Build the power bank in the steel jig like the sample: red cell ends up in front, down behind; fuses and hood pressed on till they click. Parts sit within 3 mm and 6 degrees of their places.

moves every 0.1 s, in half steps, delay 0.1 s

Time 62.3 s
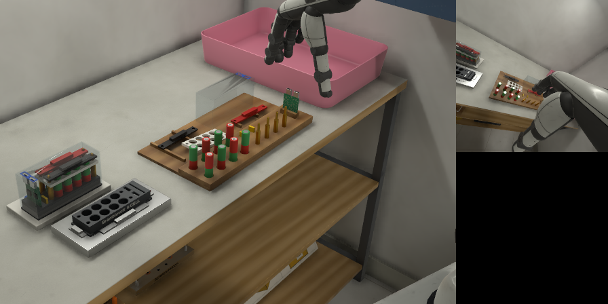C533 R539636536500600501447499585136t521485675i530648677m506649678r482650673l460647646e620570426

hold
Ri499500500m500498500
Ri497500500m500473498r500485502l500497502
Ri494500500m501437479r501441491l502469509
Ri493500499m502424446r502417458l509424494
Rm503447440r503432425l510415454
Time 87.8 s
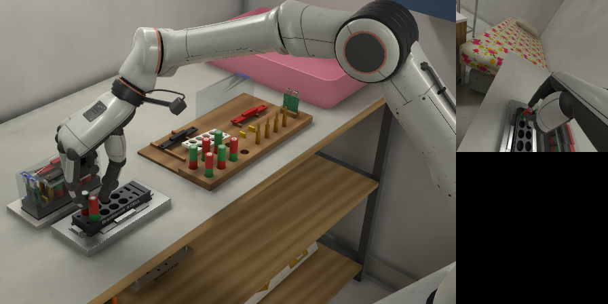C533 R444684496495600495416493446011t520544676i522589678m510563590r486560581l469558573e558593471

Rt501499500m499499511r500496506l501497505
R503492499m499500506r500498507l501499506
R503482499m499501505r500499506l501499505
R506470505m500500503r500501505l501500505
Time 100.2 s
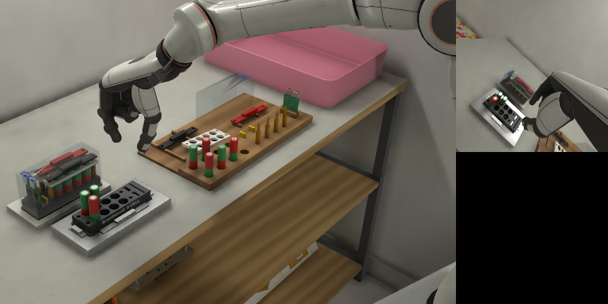C533 R464663521495600502415495552030t521531676i521602678m509562605r486557594l469556584e584574456

R587490566501524498500
R589496569501524498500t500507500i500495500
R588502567501522498500t500511500i500489500
R588508567501522498500t500503500i500497500
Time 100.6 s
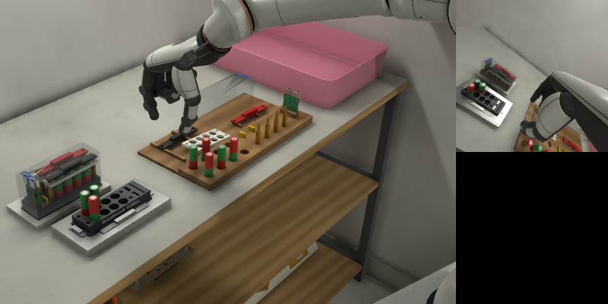C533 R482661535495600502425495566031t522530676i522604678m509562605r486557594l469556584e592572454

R588516567502524496500t500506499i500494499m500500498r500500498l501500499
R585524565503524497500t500503500i500495500m499500500r499500500l501500501
R582536561503522499500t500503500m500500501r500500501
R574548556501518498500t500502501r500500501l500500501
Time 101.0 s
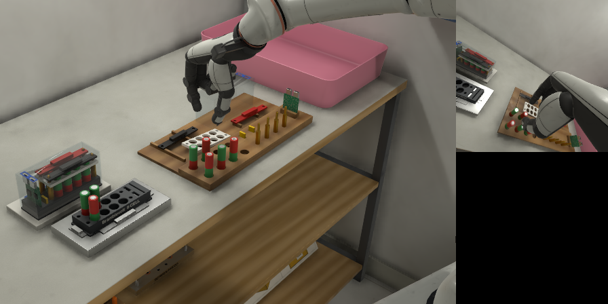C533 R501666550496600504437495578021t522537676i522596678m509562604r486557593l470556584e596571455

R556556541501514498500t500501500i500496499m500501500
R536558527501510498500t500507499i500492498m500500497r500500497l500500497
R518546513t500501500i500498500m499500500r499500500l500500499
R509530504503502499500i499503501m500500501r500500501l500500501
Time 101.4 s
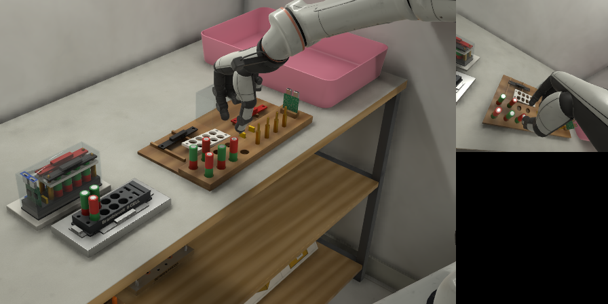C533 R511677558497600503445495583014t522541676i522590677m509562604r486557592l470556583e595572459

R503512499
hold
hold
R503500499
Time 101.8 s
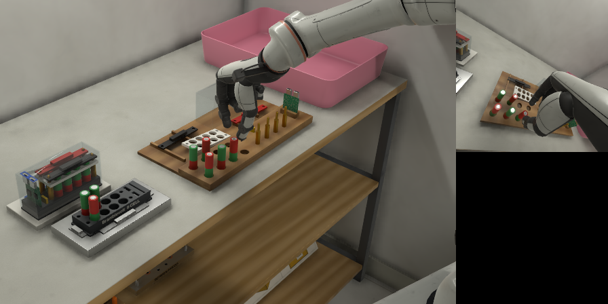C533 R511680558497600504445495583018t522539677i521594678m509562605r486557594l469556585e594572459

R503508499
R503516499
R503520499
R503520499t500503500i500496500
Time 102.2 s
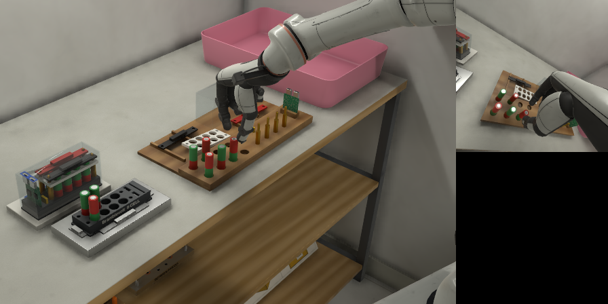C533 R511683558497600504445495583018t522539677i521594678m509562605r486557594l469556585e594573460

R501518498i500496499r500500499l501500499
R500514500t500507499i501492498m500500498r500500497l501500498
R502506501t499500500i500498500m500500501r499500500l501500500
R503502499t500503499i500495499m500500499r500500499l500500499
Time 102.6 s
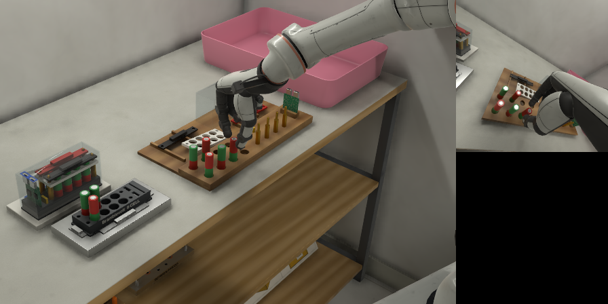C533 R511687558497600504445495583010t522544676i522588677m509562604r486557592l470556584e592573461

Rt500499501i500502501m499500501r500500501l500500501
Rm499500501r500500501
hold
Rt500505500i501495500
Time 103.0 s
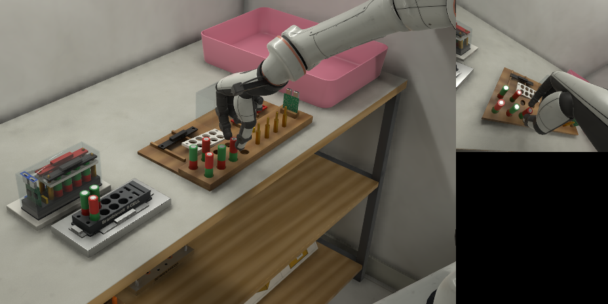C533 R511687558497600504445495583011t521543677i522589678m508562605r486557594l470556584e592573461

Rt500506500
Rt500506500i501494500
Rt500505500i500495500
Rt500504499i500497499m500500499
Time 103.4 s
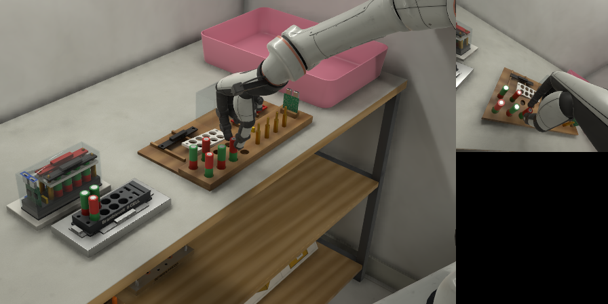C533 R511687558497600504445495583004t521548677i523585679m508562606r486557594l470556585e592573461

Rt501508497i500493497m501500496r500501497l500500497
Rt501512495i501488495m501499495r500500496l501500496
Rt501512496m500500495r500500496l501501496
Rt501513496m500500495r500500496l501501496
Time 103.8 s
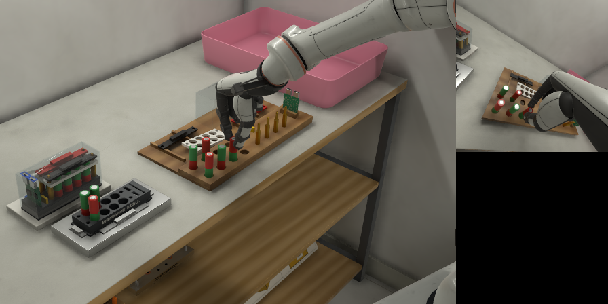C533 R511687558497600504445495583002t522549676i523583678m509562601r486557590l470556581e592573461

Ri502489497m500500496r500500496
Rm500500496r500501496l501501497
Rm500500496r500501496l500501497
Rm500500496r500501496l500501497
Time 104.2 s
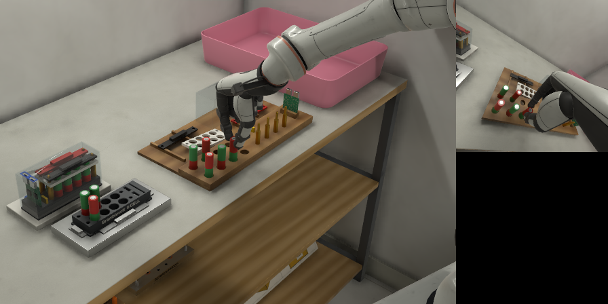C533 R511687558497600504445495583002t521549676i523583678m509562596r486558586l470557577e592573461

R503492499m500500496r500501496l500501497
R503480499m500500496l500501497
R503460499m500501497r499502498
R501440498
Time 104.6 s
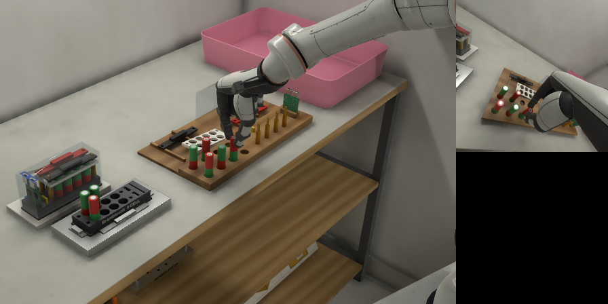C533 R511684558497600504445495583002t521549676i523583678m509562591r486559581l469559573e594573460

R499428497m500501498r499502498l500501499
R499428497
R486436487498504499500
R465446466498510499500
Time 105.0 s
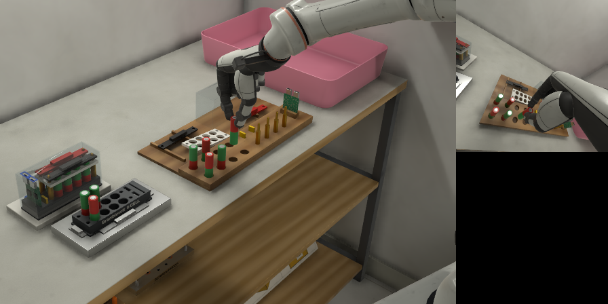C533 R511670558497600505446494584003t521549676i523583678m509564589r485561579l469560572e597571455

R445460446501514498500
R431470434501516498500
R423482428500518500500
R421492427500520500500
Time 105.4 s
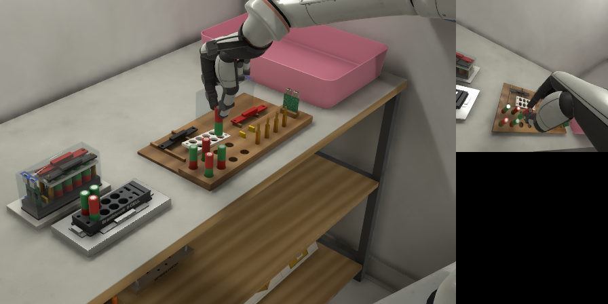C533 R498662546498600505455495589003t521549676i523583678m509564589r485561579l469560572e594571452

R420496424500520500500
R423498428497518501500
R423504428497518501500
R423508428498518499500
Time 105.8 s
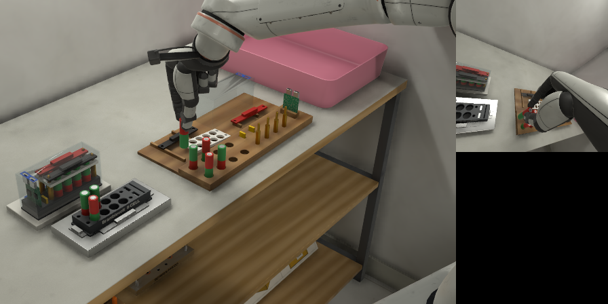C533 R480661530498600505469495595003t521549676i523583678m509564589r485561579l469560572e584574452

R422512425500518500500
R423514428499518502500
R425520428499518502500
R428526432497518501500
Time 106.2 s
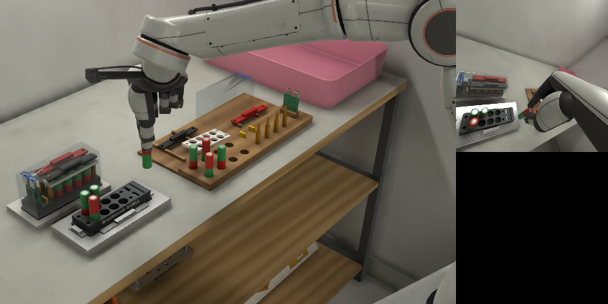C533 R463664514498600505484495599003t521549676i523583678m509564589r485561579l469560572e569580450

R436532438497516501500
R448540450500512500500
R469538471500506500500
R489530486499502502500
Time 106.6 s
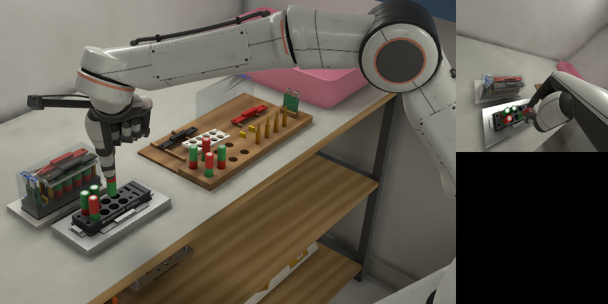C533 R449673502499600505495495600003t521549676i523583678m509564589r485561579l469560572e556588448

R499516497
R503506499499500502500
hold
R503496499
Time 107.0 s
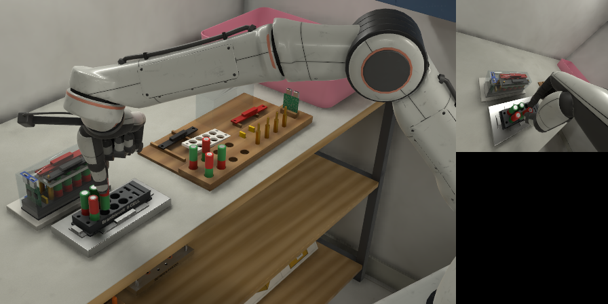C533 R448676501498600505496495600003t521549676i523583678m509564589r485561579l469560572e555589448

Rt500512497i501488496
hold
hold
R500502500502500501500
R498506499504500500500
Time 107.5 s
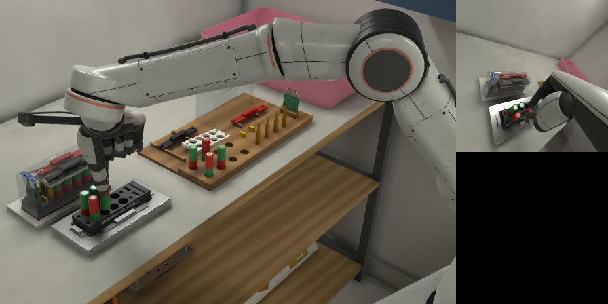C533 R448676501498600505496495600003t521549677i522583678m509564589r485561579l469560572e555589448

R496508498
R498508499
R502508501
R504506500
